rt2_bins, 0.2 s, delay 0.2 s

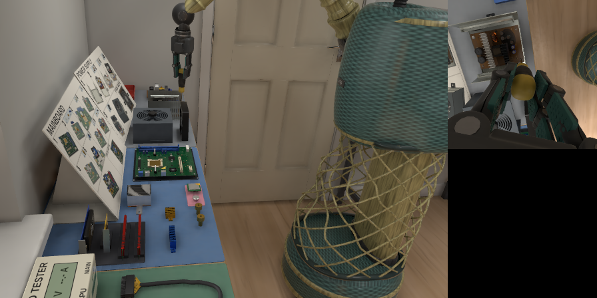R 799 -210 201, 0 -1 -100, -93 38 0, 28. Base. Camera 808 1332 638, -12 -88 -45, -99 10 7

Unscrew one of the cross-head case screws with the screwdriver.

0 129 127 128 128 128 215 255 128 128 128
